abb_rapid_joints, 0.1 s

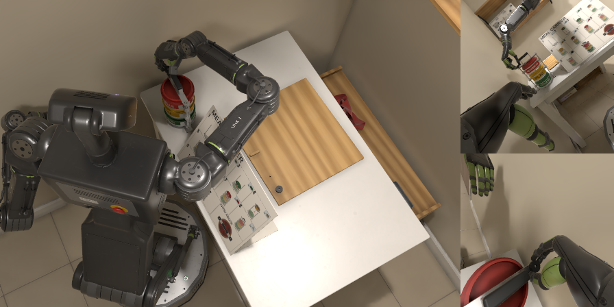R joints 89 26 -99 88 102 -45 -20, 497 10 228, 0 0 -100, 24 97 0, 21, tips 14 28 125, 24 63 126, 7 64 126, -10 43 56, -22 42 51. L joints -34 12 38 132 86 -85 -66, 234 252 144, 21 -31 -93, -55 75 -37, 96, tips 15 12 123, 21 -106 124, 4 -106 125, -13 -107 122, -28 -104 102. Torso joints 472. Base. Camera -356 -372 1650, 39 6 -92, 24 -97 4
T_ROB_R: MoveAbsJ [89.2,26.3,-99.2,88.3,101.8,-44.8,-19.9], vmax, fine, tool0;
T_ROB_R: g_MoveTo 20.8;
T_ROB_R: Set_thumb [13.9,27.8,124.6];
T_ROB_R: Set_index [24.3,62.6,126.0];
T_ROB_R: Set_middle [6.6,64.4,125.9];
T_ROB_R: Set_ring [-10.0,42.5,56.0];
T_ROB_R: Set_little [-21.8,41.6,50.9];
T_ROB_L: MoveAbsJ [-34.4,12.2,38.0,132.2,85.8,-84.8,-66.2], vmax, fine, tool0;
T_ROB_L: g_MoveTo 96.0;
T_ROB_L: Set_thumb [15.1,12.0,123.1];
T_ROB_L: Set_index [21.1,-105.7,124.2];
T_ROB_L: Set_middle [4.0,-106.2,125.3];
T_ROB_L: Set_ring [-12.5,-106.9,121.5];
T_ROB_L: Set_little [-28.1,-104.4,102.2];
Set_torso [471.9];
Set_base [0.0,0.0,0.0];

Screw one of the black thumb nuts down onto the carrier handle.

T_ROB_R: g_MoveTo 28.6;
T_ROB_R: Set_thumb [13.9,22.8,124.6];
T_ROB_R: Set_index [24.3,68.6,126.0];
T_ROB_R: Set_middle [6.6,69.4,125.9];
T_ROB_R: Set_ring [-10.1,42.8,55.9];
T_ROB_R: Set_little [-21.1,40.8,51.3];
Set_base [-0.2,0.0,0.0];
